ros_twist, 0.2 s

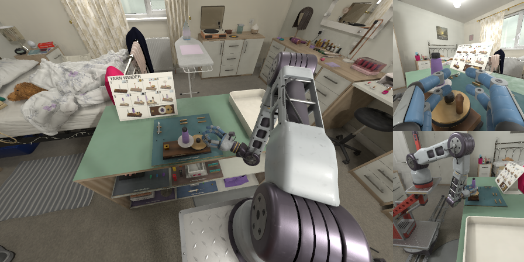R 685 44 918, 64 76 9, 76 -65 1, 26, tips 18 -21 146, 18 21 146, -18 21 146, -18 -22 146. Base. Head -10 49. Camera 248 176 1456, 65 -11 -75, -17 -98 0

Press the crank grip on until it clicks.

twist: {linear: {x: 0.000, y: 0.000, z: -0.009}, angular: {x: 0.00, y: 0.00, z: 0.00}}
gripper: {position: 0.020}
thumb: {thumb_x: 0.000, thumb_y: 0.020, thumb_z: 0.000}
index: {index_x: 0.000, index_y: -0.027, index_z: 0.000}
middle: {middle_x: 0.000, middle_y: -0.019, middle_z: 0.000}
ring: {ring_x: 0.000, ring_y: 0.020, ring_z: 0.000}
cmd_vel: {linear: {x: 0.000, y: 0.000}, angular: {z: 0.00}}
head: {pan: 0.00, tilt: 0.00}
